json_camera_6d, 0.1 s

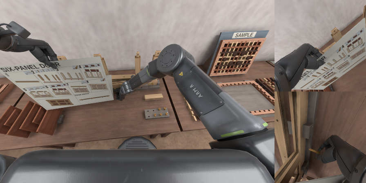R -176 6 728, -87 -10 49, 34 60 73, 4, tips 15 33 125, 16 58 126, 7 45 63, -10 42 56, -22 42 51. L -371 -118 407, 0 58 82, 2 82 -58, 0, tips 16 -40 125, 22 -54 125, 5 -52 125, -12 -50 121, -28 -51 109. Base. Head 0 55. Camera 676, 0 -57 -82
{"right": {"position": [-0.176, 0.006, 0.728], "rotation": [0.365, -0.797, 0.481, 0.344, 0.595, 0.726], "gripper": 0.004, "thumb": [0.015, 0.033, 0.125], "index": [0.016, 0.058, 0.126], "middle": [0.007, 0.045, 0.063], "ring": [-0.010, 0.042, 0.056], "little": [-0.022, 0.042, 0.051]}, "left": {"position": [-0.371, -0.118, 0.407], "rotation": [1.000, -0.016, 0.008, 0.017, 0.817, -0.577], "gripper": 0.000, "thumb": [0.016, -0.040, 0.125], "index": [0.022, -0.054, 0.125], "middle": [0.005, -0.052, 0.125], "ring": [-0.012, -0.050, 0.121], "little": [-0.028, -0.051, 0.109]}, "base": [0.000, 0.000, 0.000], "head": [-0.001, 0.958]}

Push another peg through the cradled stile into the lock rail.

{"right": {"position": [-0.198, 0.001, 0.733], "rotation": [0.343, -0.844, 0.412, 0.395, 0.527, 0.753], "gripper": 0.000, "thumb": [0.016, 0.042, 0.122], "index": [0.018, 0.049, 0.123], "middle": [0.006, 0.045, 0.062], "ring": [-0.011, 0.042, 0.056], "little": [-0.022, 0.042, 0.051]}, "left": {"position": [-0.371, -0.119, 0.406], "rotation": [1.000, -0.016, 0.009, 0.018, 0.818, -0.576], "gripper": 0.000, "thumb": [0.015, -0.067, 0.113], "index": [0.020, -0.039, 0.119], "middle": [0.005, -0.043, 0.121], "ring": [-0.012, -0.046, 0.119], "little": [-0.027, -0.051, 0.109]}, "base": [0.000, 0.000, 0.000], "head": [-0.001, 0.958]}
